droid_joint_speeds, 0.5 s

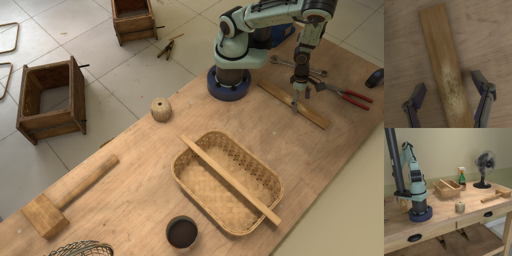R joints -39 50 44 143 40 -19 29, 114 255 30, 21 22 -95, 72 -70 0, 70. Camera 752 -95 854, -54 -4 -84, -2 100 -4

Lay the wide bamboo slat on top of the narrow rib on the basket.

[-0.02, 0.05, -0.03, -0.01, 0.01, -0.05, 0.00, 0.67]
